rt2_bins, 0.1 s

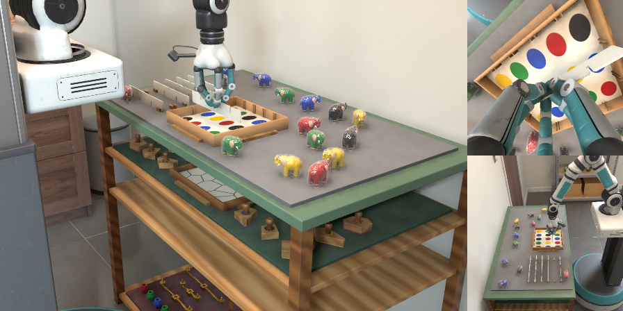R 468 39 84, 0 -2 -100, 100 0 0, 8, tips 0 -8 146, 11 -3 147, 8 12 147, -8 12 147, -11 -3 148. Base. Camera -309 -1164 522, 53 76 -38, 82 -57 0

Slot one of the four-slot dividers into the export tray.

0 128 128 126 127 128 127 255 128 128 128 128 128 128 128 128 128 128 128 128 128 128 128 128 128 128
